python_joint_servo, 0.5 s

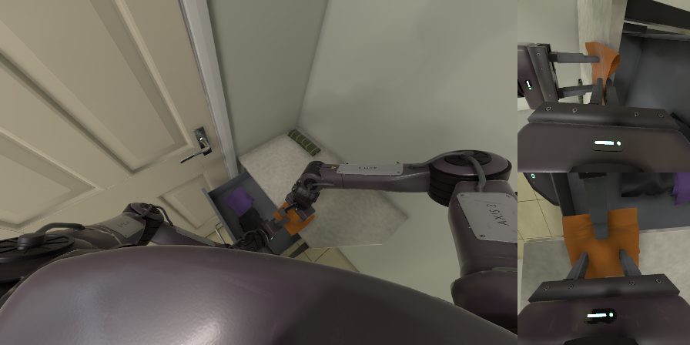R joints 76 26 -119 94 -56 -15 22, 394 -105 815, 0 0 -100, 71 70 0, 57. L joints 29 25 -115 83 49 -11 -45, 360 -70 805, 66 -67 -34, -24 24 -94, 5. Torso joints 833. Base. Head 9 57. Camera 123 10 1531, 53 8 -84, 15 -99 0
right.servo_j([1.322, 0.448, -2.070, 1.641, -0.974, -0.269, 0.387])
right.gripper.move(0.057)
left.servo_j([0.512, 0.436, -2.001, 1.446, 0.855, -0.199, -0.783])
left.gripper.move(0.005)
torso.move(0.833)
base.move(0.000, 0.000, 0.000)
head.move(0.152, 0.998)

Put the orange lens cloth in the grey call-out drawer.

right.servo_j([1.322, 0.448, -2.070, 1.639, -0.977, -0.266, 0.386])
left.servo_j([0.511, 0.444, -2.004, 1.457, 0.856, -0.203, -0.789])
left.gripper.move(0.007)
